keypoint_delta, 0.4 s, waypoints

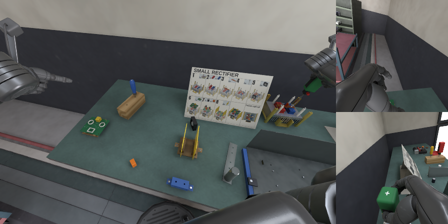R 726 345 543, 35 70 62, 89 -3 -46, 37, tips 15 19 124, 23 70 126, 6 70 125, -10 43 56, -22 42 51. L -388 252 391, 13 65 75, 99 -1 -16, 54, tips 15 1 125, 15 -92 126, 6 -43 72, -10 -40 64, -21 -39 58. Base. Head -16 47. Camera 634, 0 73 68, 100 0 0

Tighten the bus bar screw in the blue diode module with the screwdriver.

R499500497514499493487500508t501523495i500491498m499488495r500500500l500500500 L500500500500500500500500500t500500500i499499500m499500500r500500500l500500500 B500500500 E500500
